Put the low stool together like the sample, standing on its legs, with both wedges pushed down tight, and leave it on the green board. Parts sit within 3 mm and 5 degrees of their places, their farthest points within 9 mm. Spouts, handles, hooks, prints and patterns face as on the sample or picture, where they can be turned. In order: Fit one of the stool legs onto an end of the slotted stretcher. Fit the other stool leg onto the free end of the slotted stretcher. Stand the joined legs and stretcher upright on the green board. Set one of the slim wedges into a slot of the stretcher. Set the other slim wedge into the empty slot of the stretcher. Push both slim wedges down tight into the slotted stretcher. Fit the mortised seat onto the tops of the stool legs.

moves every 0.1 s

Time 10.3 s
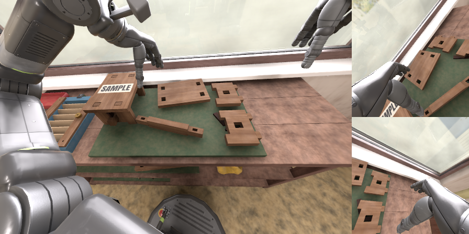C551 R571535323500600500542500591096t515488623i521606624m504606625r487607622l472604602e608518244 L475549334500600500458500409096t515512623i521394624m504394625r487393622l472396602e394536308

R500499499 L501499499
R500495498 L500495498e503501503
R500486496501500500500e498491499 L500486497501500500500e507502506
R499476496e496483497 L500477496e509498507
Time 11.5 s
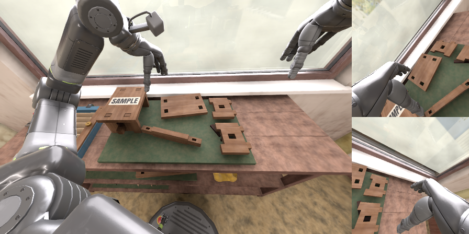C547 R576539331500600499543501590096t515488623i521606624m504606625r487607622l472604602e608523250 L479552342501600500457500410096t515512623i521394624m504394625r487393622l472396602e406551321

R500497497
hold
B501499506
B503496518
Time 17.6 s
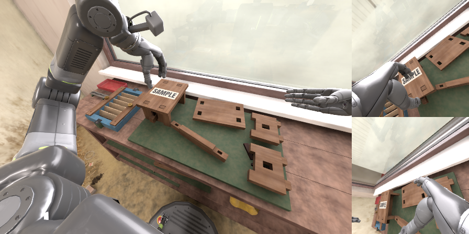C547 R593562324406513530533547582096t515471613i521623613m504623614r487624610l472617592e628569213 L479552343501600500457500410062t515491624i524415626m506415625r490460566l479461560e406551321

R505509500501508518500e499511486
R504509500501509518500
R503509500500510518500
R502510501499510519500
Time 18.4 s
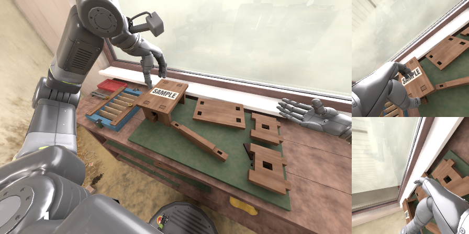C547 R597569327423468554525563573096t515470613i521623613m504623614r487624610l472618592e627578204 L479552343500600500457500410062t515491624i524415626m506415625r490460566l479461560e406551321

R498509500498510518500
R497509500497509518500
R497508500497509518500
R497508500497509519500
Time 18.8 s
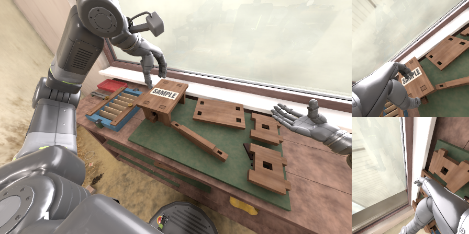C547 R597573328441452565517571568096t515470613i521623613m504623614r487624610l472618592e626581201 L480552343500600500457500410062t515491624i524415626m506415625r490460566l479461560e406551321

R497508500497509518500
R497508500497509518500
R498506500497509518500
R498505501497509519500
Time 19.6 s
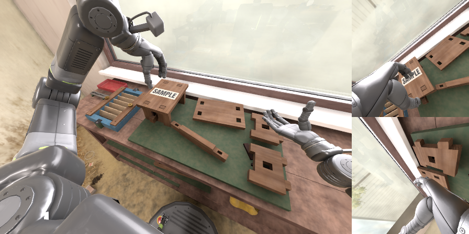C547 R597577329479440578498579561096t515470613i521623613m504623614r487624610l472618591e626581202 L480552343501600500457500410062t515491624i524415626m506415625r490460566l479461560e406551321

R500499499500500500500
hold
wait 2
R499498499
R499497499 L499498498
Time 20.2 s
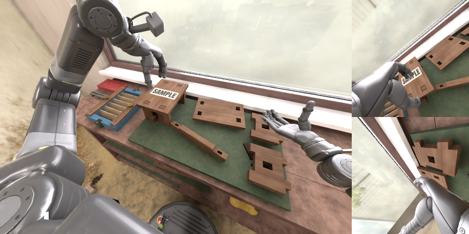C547 R597577329480440578498579561096t515470613i521623613m504623614r487624610l471618591e626581202 L480552343501600500457500410062t515491624i524415626m506415625r490460566l479461560e406551321

hold
L499498498
hold
hold
R500499499500501501500
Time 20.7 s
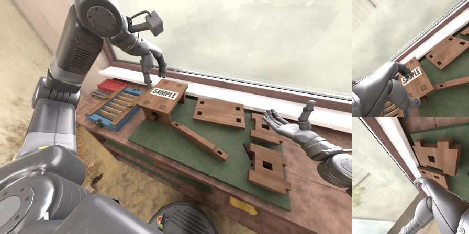C547 R597577329480440578498579561096t515470613i521623613m504623614r487624610l471618591e626581202 L479552342501600500457500410062t515491624i524415626m506415625r490460566l479461560e406551321

R500500500498504507500
R500502501497507514500
R500502502495509517500
R500503503494509518500
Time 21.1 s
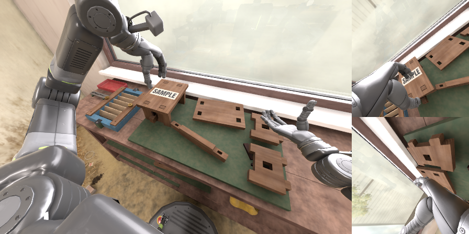C547 R598578330496442581491581558096t515470613i521623613m504623614r487624610l471619591e626580204 L479552342501600500457500410062t515491624i524415626m506415625r490460566l479461560e406551321

R502500503494509517500
R502501503493509517500
R502500504492509517500
R501499504491509517500
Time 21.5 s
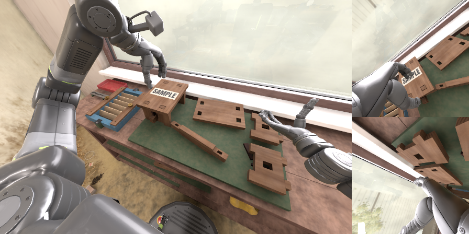C547 R600579332519452585478583552096t515470613i521623613m504623614r487624610l471619591e627577209 L479552342500600500457500410062t515491624i524415626m506415625r490460566l479461560e406551321

R502498504491509516500
R502498504490508515500
R501498504489508516500
R500497503488508516500
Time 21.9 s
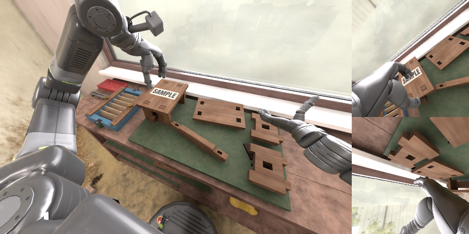C547 R601580334539471587465583543096t515470613i521623613m504623614r487624610l471619591e627573215 L479552342500600500457500410062t515491624i524415626m506415625r490460566l479461560e406551321

R500497502488508515500
R500496502488507515500
R500495503487507515500
R500495503487507515500
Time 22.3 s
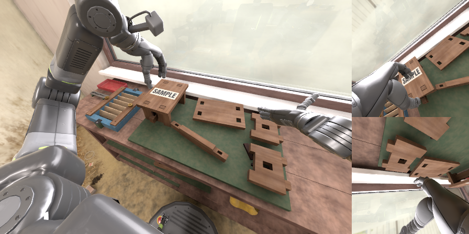C547 R602580335551496586451581533096t515470613i521623613m504623614r487624610l471619591e627568222 L479552342501600500457500410062t515491624i524415626m506415625r490460566l479461560e406551321

R500495502487507515500
R500495502487507515500
R500495502487506515500
R501496502488506515500
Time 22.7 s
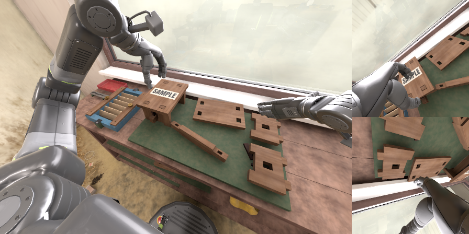C547 R602579336557523579437574524096t515470613i521623613m504623614r487624610l471619591e626564229 L479552342501600500457500410062t515491624i524415626m506415625r490460566l479461560e406551321

R501496502488507515500
R502497502488508515500
R502498502488508515500
R502500502488507516500 L500500499
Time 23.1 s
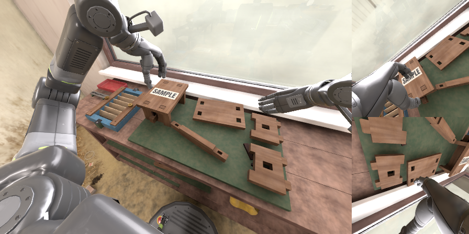C547 R603580337557548567425563519096t515470613i521623613m504623614r487624610l471619591e623561236 L479552342501600500457500410062t515491624i524415626m506415625r490460566l479461560e406551321

R502501503488507515500 L504504497500501500500e498499499
R503502503489508515500 L509511494500502500500e496498498
R503505502489509515500 L516522490500503500500e500503500
R504506501489509515500 L523532487500505500500e505510503
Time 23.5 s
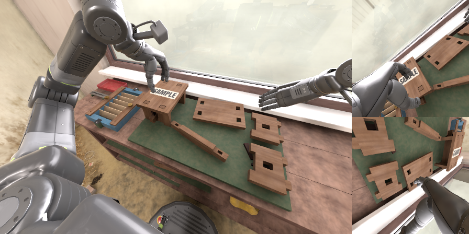C547 R604582337551570551414548519096t515470613i521623613m504623614r487624610l471619591e620559242 L483557340500600500455500410062t515491624i524415626m506415625r490460566l479461560e405551320

R504507502489508515500 L528538485500506500500
R504510502489508516500 L530541485500506500500
R503513501489509516500 L530541484500506500500
R502515500489509515500 L529541484500506500500
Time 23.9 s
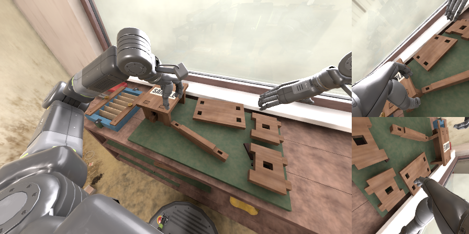C547 R604587337538587533408531523096t515470613i521623613m504623614r487624610l471619591e617560247 L494573335500600499448499415062t515492624i524415626m506415625r490460566l479461560e410558323

R502516499490509515500 L529540484501506500500
R502517499490509515500 L529541484501506500500
R502519498490509515500 L530541485500506499500
R501520498490509515500 L529541485500506499500
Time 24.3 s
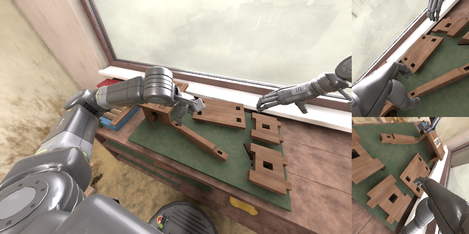C547 R605594337521596516406515532096t515470613i521623613m504623614r487624610l471619591e614562251 L506590329500600500441500419062t515492624i524415626m506415625r490460566l479461560e418567325

R501521497490509515500 L528540485500506500500
R500520497491508514500 L526536486500505500500e521519502
R500515497493506511500 L520527489500504500500
R499509498496504507500 L512517493
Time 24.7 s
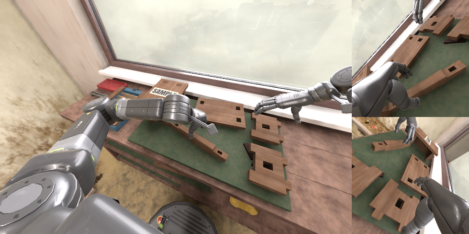C547 R604603335502600502409502541096t515470613i521623613m504623614r487624610l471619591e610566254 L517605323500600500435499424062t515492624i524415626m506415625r490460566l479461560e426575326

R499503498 L505508496
hold
hold
hold
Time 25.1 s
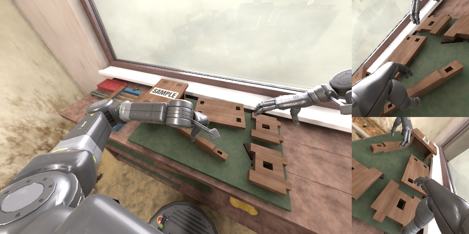C547 R604604335500600500409500542096t515470613i521623613m504623614r487624610l471619591e610567254 L518608323500600500435500424062t515492624i524415626m506415625r490460566l479461560e428577326

R498509499t500502501i500496503m500497502r500497502l500497503 L499508500500501500500t500496500i500502500m500503500
R497520498t500504503i500494504m500495504r500495504l500495505 L499519500t500494500i500504500m500505500
R497531498499500500500i500494504l500495505 L499530500i500504500
R498532499i500494504m500495504r500495503l500495504 L500532499t500495500i500505500m500505500
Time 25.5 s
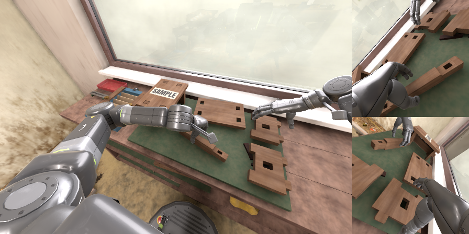C547 R603611335500600500409500542096t515474615i521618617m504619618r487620614l471614595e610570254 L518615323500600500434500425053t515487624i524418626m506419625r490460566l479461560e426580325

R498526499t500502500i500495503m500495503r500495504l500495504 L499526499t500496500i500505500m500505500
R499516499t500502501i500495503m500495503r500495503l500496503 L499515499t500496500i500505500m500505500
Rt500504502i500495503m500495503r500496503l500496503 L499506499t500496500i500505500m500505500
R500502499t500504503m500495503r500495503l501494504 L499506498500500500500t500496500i500505500m500505500
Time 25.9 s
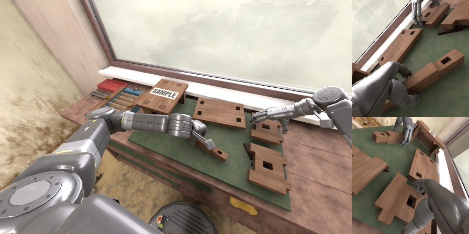C547 R603619335500600500409500542096t515477617i521612621m504613621r488614617l471609599e609574254 L518621323500600501434501425043t515482624i524424626m506425625r490460565l479461560e425584323

Rt500504503i500496503m500495503r500495503l501494504 Lt500496500i500506500m500505500
Rt500504503i500495503m500495503r500495503l500495503 Lt500496500i500506500m500505500
Rt500505503i500494503m500495502r500495502l500497502 Lt500496500i500506500m500505500
Rt500507503i500494502m500495501r500495501l500497502 Lt500496500i500506500m500505500
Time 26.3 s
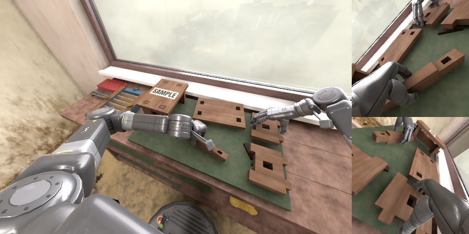C547 R603620335500600500409500542096t515482621i521606624m504607625r488608621l472602604e609574254 L519621323500600502434502425032t515478625i524432626m506431625r490460564l479461559e426584323

Rt500507503i500499500m500495500r500495501l500499500 Lt500501500i500506500m500505500
Rt500506502i500502499m500495500r500494500l500497501 Li500506500m500505500
Rm500495500r500495500l500502499 Li500506500m500505500
Rt500503501i500503499m500495500r500495500l500503499 Li500506500m500505500
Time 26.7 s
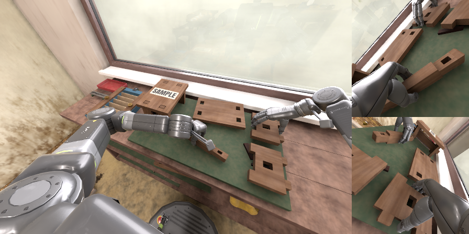C547 R603620335500600499409500542096t515490624i521606624m504600625r488601621l472600604e609574254 L519621323500600502434502425026t515479625i524439626m506438625r490460564l479461559e426584323

Rt500506501m500495500r500495500 Li500502499m500505500
Rm500499500r500495500l500499500 Lt500498500i500503499m501500500
Rt500519503i500493502m500496500r500498500l500496502 Lt501482496i498510496m500506496r500500501l500500499
R499498499t500534503i500484504m500491501 Lt503468490i497517494m499513493r500499498l500500497
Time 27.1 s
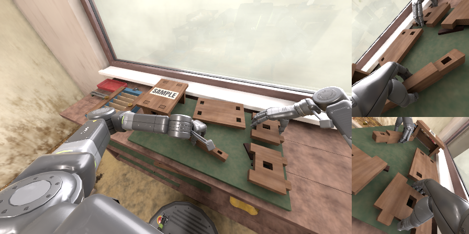C547 R603620335500600499409500542094t516494624i521606624m504599625r488598621l472600604e609574254 L519621323500600502434502425023t515478624i524440626m506440625r490460564l479461559e426584323

Rt500544500i500479504m500487500r500497501 Lt504460484i496521491m499518491r500500497l501500497
Rt499540499m501483500r501490502 Lm499516492r500500497
Rt499540497i499480504m501480499l500498501 L498504497i496521491m498516492r500500497l501499498
Ll501499498
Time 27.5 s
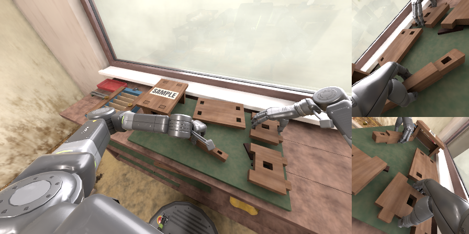C547 R603619335500600499409500542088t517498625i521602625m504600625r487600622l472598605e609574254 L519621323500600501434501425020t515476624i523441625m506441624r490458560l479461556e425584323

Rr501491501 Lr500499497l500500498
Ll500500498
hold
Li498522490r499500498l501502500
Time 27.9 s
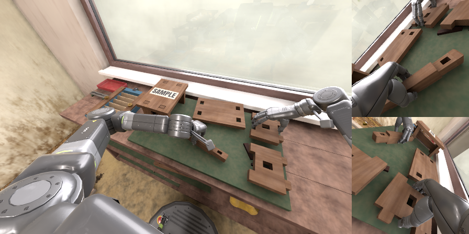C547 R603619335500600500409500542089t517497625i521602625m504600625r487599622l472597606e609574254 L519622323501600501434501425020t514476624i522441626m503441624r490458558l479460553e425584323

hold
Rt498541498i500481504
Li493522490l501500501
Lr500499499
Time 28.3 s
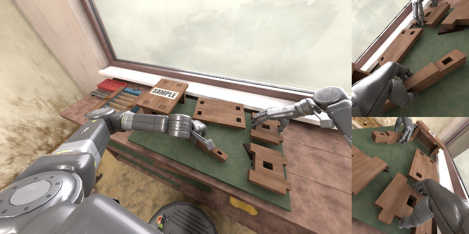C547 R603619335499600499409500542089t516497625i521603625m504599625r487599622l472597606e609574254 L518622323500600501434501425020t516477624i528443625m504442624r490458557l479462554e425584323

Li492522490
hold
hold
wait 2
Rt498541498m501483500l500499500
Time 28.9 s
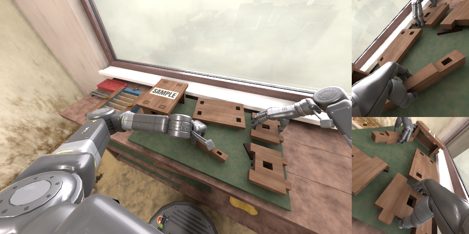C547 R603619335499600499409500542089t515497625i521603625m504599626r488599622l472596606e609574254 L519622323501600501434501425020t514477624i523442625m503442624r490457557l479462554e425584323

hold
Rm501483499
Rt499541498l501498501
Rl501497502
Rl501498501
hold
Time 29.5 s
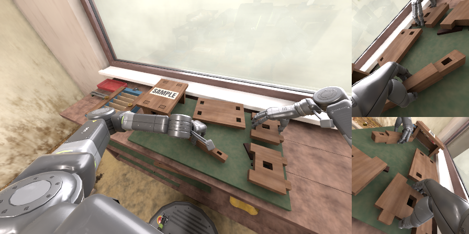C547 R603619335499600499409500542089t515497625i521603625m504599626r488599622l473594607e609574254 L519622323501600501434501425020t514477624i523442625m503442624r490457557l479462554e425584323

hold
hold
R499495500 L499499499
R499488500 L501493498
R498477499500502499500 L507484496500499500500
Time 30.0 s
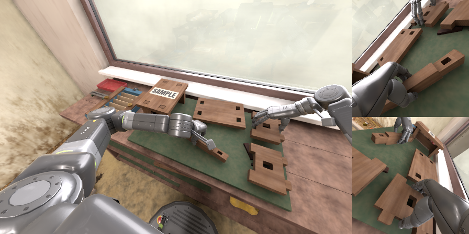C547 R603617335500600499410500543089t514496625i521603625m504599626r488599622l473594607e609573254 L519620322500600500434500425020t514477624i523442626m503442624r490457557l479462554e426584323

R497466497500505499500l499501500e509486493 L513475493501498498500e518491508
R493458495499509499500l500499501e512484489 L513470494501496494500
R491456493498512499500l500497501e512485489 L510471496501493490500
R488455493498514499500l499499501e511486489 L505474500501490487500
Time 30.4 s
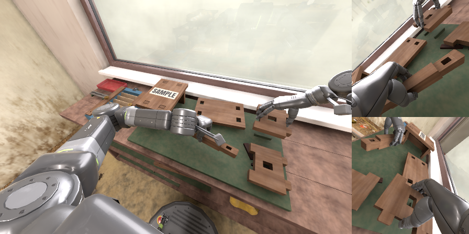C547 R600601333501600497416503554089t514496625i521602625m504599626r488599622l473593608e613568250 L524610321510600502440507420020t514477624i523442626m503442624r490457557l479462554e431581325

R488455493498515499500e509484491 L502476503502488485500
R488455493497516499500e507482493 L501476504502488484500
R488455493497516499500e505481496 L501476504502488484500
R489455493497516498500e504480497 L501476503502488484500
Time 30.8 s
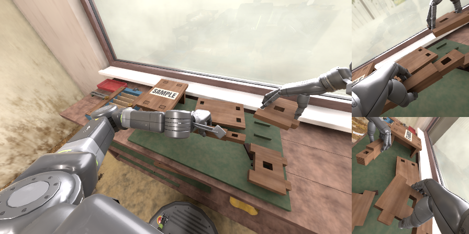C547 R596583330502600493430506572089t514496625i521602625m504599626r488599622l473593608e617561246 L526600323531595508458521412020t514477624i523442626m503442624r490457557l479462554e429583325

R489456492497515499500e502480499 L501477503502488484500
R489456492497515499500e501477499 L500479503502488484500
R489456493498515499500 L499481504502488484500
R488455493498515499500 L498486504502488484500
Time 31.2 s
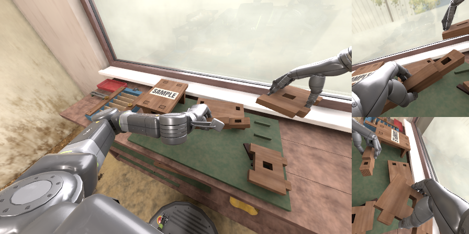C547 R592566327502599489448510585089t514496625i521602625m504599626r488599622l473593608e618552246 L527592325549585517479530407020t514477624i523442626m503442624r490457557l479462554e429585323

R488456493497515499500 L497489504502488484500
R488455493497516498500 L496491505502488484500
R488456493498516498500 L496491505502488484500
R488456492500515499500 L497492505502488484500
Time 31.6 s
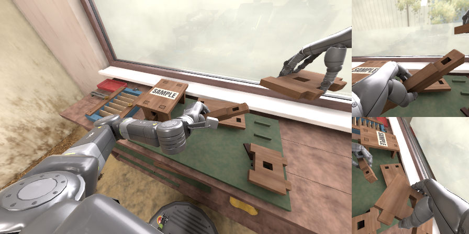C547 R587550325501599486465514593089t514496625i521602625m504599626r488599622l473593608e615541248 L526589328562573527500535406020t514477624i523442626m503442624r490457557l479462554e429591320

R487459492501515499500 L497492505502488484500
R481466494502515499500 L497492505502488484500e505513493
R473475496502515499500 L497492505502487484500e508512494
R466485498503515499500 L498492505502487484500
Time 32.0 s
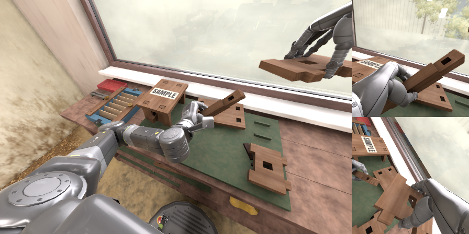C547 R578536323499599488489512599089t514496625i521602625m504599626r488599622l473593608e612533250 L526585331572555542527534410020t514477624i523442626m503442624r490457557l479462554e431597317

R461493500503515499500e489488509 L498492505502488485500
R459496501503515499500e487488510 L498492505502488485500
R458496501503516499500e482485514 L498492505502488484500
R459496503503516499500e480486515 L498494504502488484500
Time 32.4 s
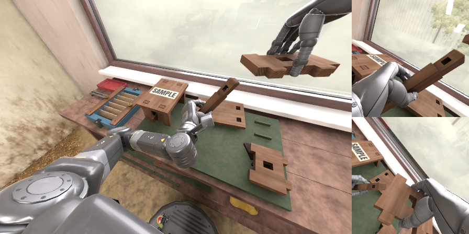C547 R564534324499600492508508599089t514496625i521602625m504599626r488599622l473593608e607527254 L525581333574540554546529416020t514477624i523442626m503442624r490457557l479462554e436603314

R459497505503516500500e476485518 L499496504502488484500e513518485
R459498509503515500500e472483518 L499500504502488484500e515528476
R459499513503515499500e467476515 L499503505502488484500e517535469
R459498516503515499500e463469511 L499502505502488484500e518533466
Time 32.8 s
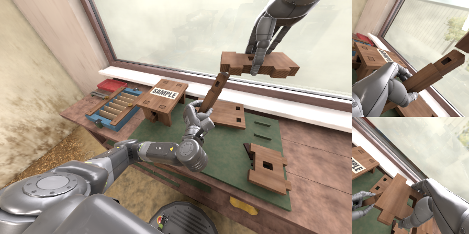C547 R545535329499600497532503595089t514496625i521602625m504599626r488599622l473593608e596520261 L525581337570519569567516428020t514477624i523442626m503442624r490457557l479462554e443613305

R459498517503515499500e458471511 L499502505502488484500e520529464
R459500517503516499500e454475512 L500503504502488485500e520524467
R461502516503515499500e454482512 L500505504502489486500e517516476
R467508514503513499500e461491512 L500509502501492489500e510509485
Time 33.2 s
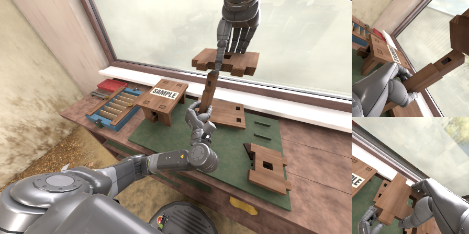C547 R529536336500600501552499585089t514496625i521602625m504599626r488599622l473593608e578509265 L524583340560504580580502440020t514477624i523442626m503442624r490457557l479462554e450623293

R476513511502509500500e471496509 L500512501501495493500
R486514505502505500500e485497504 L501511500501497496500
R495511501501502500500e495498500 L501508499
R500506498e500499499 L501503499500500500500
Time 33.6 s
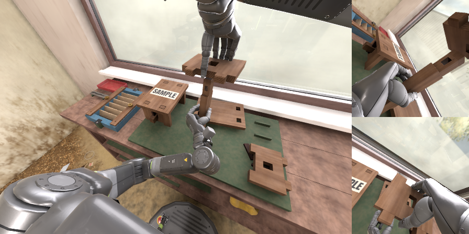C547 R524542339501600502558498582089t514496625i521602625m504599626r488599622l473593608e570508268 L524587340557500582582499443020t514477624i523442626m503442624r490457557l479462554e451625290

hold
L500498499
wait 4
R501498498 L501498499
hold
R501498498
hold
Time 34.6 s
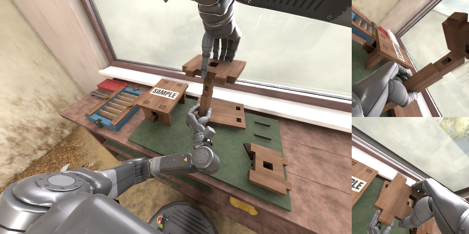C547 R524542339501600502558498582089t514496625i521602625m504599626r488599622l473593608e570508267 L524587340558501582582499442020t514477624i523442626m503442624r490457557l479462554e451625290

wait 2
R500500498 L500499498
R499503498501500500500 L500500498
R498505497
R497507497501500500500
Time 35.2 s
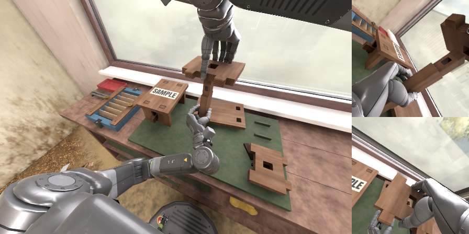C547 R524543339501600503558497582089t514496625i521602625m504599626r488599622l473593608e571508268 L524587340558500582582499442020t514477624i523442626m503442624r490457557l479462554e451625290

R498508498
R499508499501500500500
R500507499
R500508498
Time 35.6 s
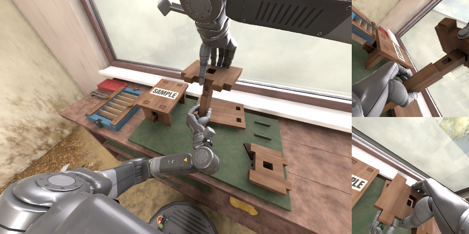C547 R523547339501600504558496582089t514496625i521602625m504599626r488599622l473593608e572510268 L524587340558500582582499442020t514477624i523442626m503442624r490457557l479462554e451625290

R500509498
R500510498
R500511499
R501510499
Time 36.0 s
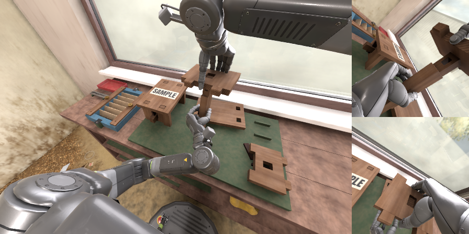C547 R523551339501600504558496582089t514496624i521602625m504599626r488599622l473593608e573512269 L524587340558500582582499442020t514477624i523442626m503442624r490457557l479462554e451625290

R501506499
hold
hold
hold
R500503499
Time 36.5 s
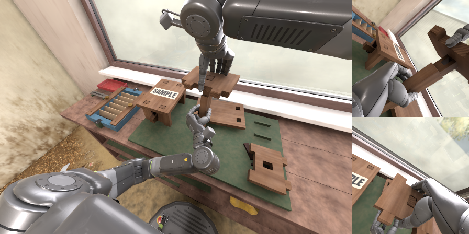C547 R523553339501600504558496582089t514496624i521602625m504599626r488599622l473593608e573512270 L524587340558500582582499442020t514477624i523442626m503442624r490457557l479462554e451625290

R500507499500500501500
R500512499
R501515499499500501500
R501517499e504505501
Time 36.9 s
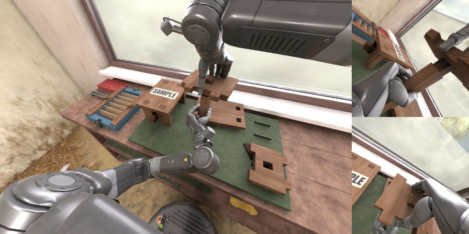C547 R523557339500600504558497582089t514496624i521602625m504599626r488599622l473593608e574514270 L524587340558500582582499442020t514477624i523442626m503442624r490457557l479462554e451625290

R501517499
R500516498
R500514498
R500510499
